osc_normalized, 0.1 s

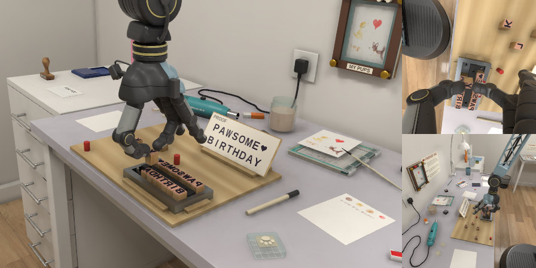R 507 -159 73, 3 0 -100, 99 10 3, 12, tips 0 -20 158, 30 111 168, 0 16 160, -30 111 168. Base. Camera 75 -712 399, 66 65 -38, 72 -70 5

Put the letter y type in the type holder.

[-0.013, 0.014, -0.008, -0.006, -0.003, -0.054, 1.00, 0.000, 0.000, 0.000, 0.000, 0.000, 0.000, 0.000, 0.000, 0.000, 0.000, 0.000, 0.000, 0.000, 0.000, 0.000]
